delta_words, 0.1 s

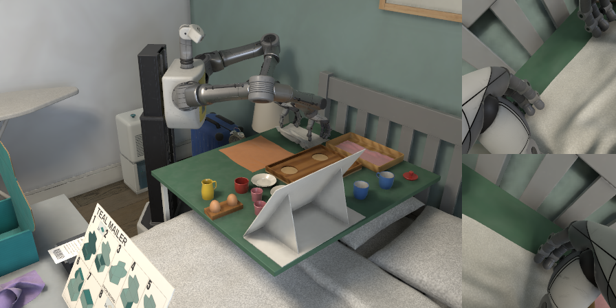R 403 957 1984, -4 100 -3, 86 5 51, 65, tips 12 10 134, 25 92 135, 7 92 135, -12 92 132. L 289 958 2126, -5 100 -2, -94 -6 -35, 65, tips 12 -11 134, 25 -91 136, 6 -92 135, -12 -92 132. Base. Camera 978, -1 47 88, 100 1 0

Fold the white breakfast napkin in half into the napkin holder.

R left 1 away 1 tipaway 0t500500500i500500500m500500500r500500500 L right 0 tipaway 0 close 1t499500500i500500500m500500500r500500500 B500500500
